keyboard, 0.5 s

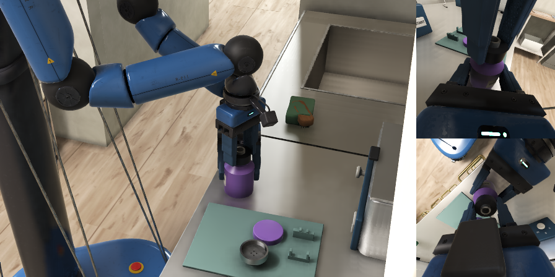R 61 700 922, 0 100 -1, 73 1 68, 48. L 61 754 924, -3 30 -95, -100 0 3, 63. Base. Camera 799, 0 58 81, 100 1 0

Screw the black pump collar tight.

R> e42 l1 x3 L> x6
